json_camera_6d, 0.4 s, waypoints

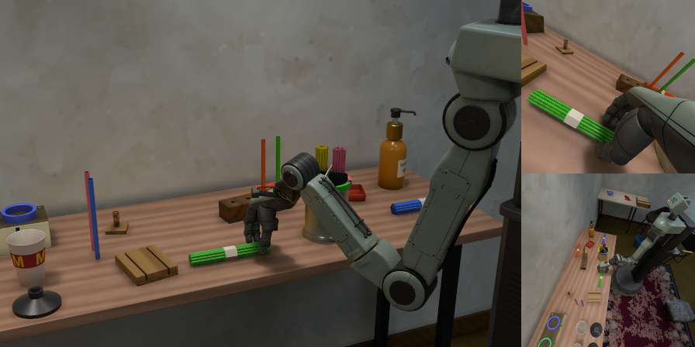R -6 172 1735, -15 94 29, -35 -33 88, 44, tips 20 24 149, 31 88 150, 8 88 150, -13 48 80. Camera 814, 0 -93 -36
{"arm": {"position": [-0.006, 0.172, 1.735], "rotation": [-0.924, -0.036, -0.380, -0.349, -0.325, 0.879], "gripper": 0.044, "thumb": [0.020, 0.024, 0.149], "index": [0.031, 0.088, 0.150], "middle": [0.008, 0.088, 0.150], "ring": [-0.013, 0.048, 0.080]}}

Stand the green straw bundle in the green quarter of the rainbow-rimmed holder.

{"arm": {"position": [-0.007, 0.180, 1.739], "rotation": [-0.924, -0.038, -0.380, -0.348, -0.328, 0.878], "gripper": 0.041, "thumb": [0.020, 0.027, 0.149], "index": [0.031, 0.086, 0.150], "middle": [0.008, 0.086, 0.150], "ring": [-0.013, 0.048, 0.080]}}
